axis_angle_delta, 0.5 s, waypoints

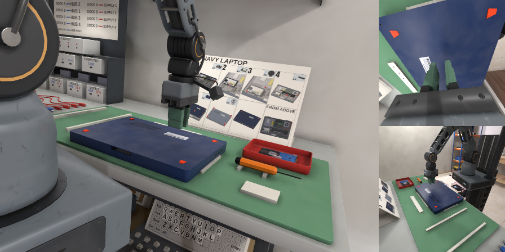R 473 75 91, 0 0 -100, -98 -19 0, 16. Base. Camera -10 -317 257, 78 57 -27, 61 -78 12

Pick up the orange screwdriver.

position: 5.7 -17.3 1.1; rotation: -1.00 -0.09 0.01 0.2; gripper: 3.4
base: 0.0 0.0 0.0
